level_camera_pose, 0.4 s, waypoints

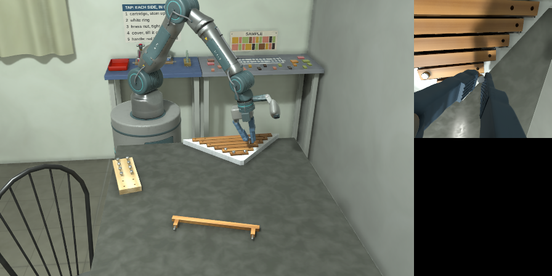R 184 758 1438, 20 98 -4, 96 -20 -19, 11. Base. Camera 1584, 0 46 89, 100 0 0
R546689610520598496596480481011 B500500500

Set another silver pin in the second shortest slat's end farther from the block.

R546691610524597496595476481000
